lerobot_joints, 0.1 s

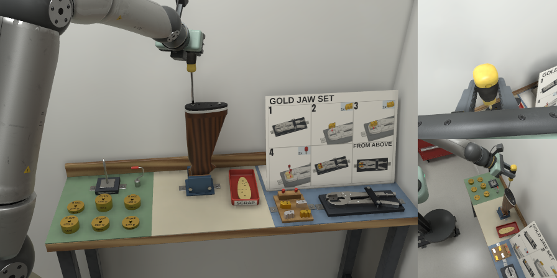R joints 44 19 14 96 34 11 136, 637 -339 458, 79 -29 -54, -34 -94 1, 33. Torso joints 576. Camera -435 -286 821, 86 -8 -51, -10 -100 -1
{"j1.pos": 44.2, "j2.pos": 19.3, "j3.pos": 14.1, "j4.pos": 95.5, "j5.pos": 33.8, "j6.pos": 11.4, "j7.pos": 136.3, "grip.pos": 30, "t1.pos": 575.5}

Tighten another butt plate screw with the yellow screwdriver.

{"j1.pos": 48.7, "j2.pos": 20.0, "j3.pos": 18.3, "j4.pos": 94.3, "j5.pos": 35.7, "j6.pos": 14.6, "j7.pos": 131.9, "grip.pos": 0, "t1.pos": 575.5}
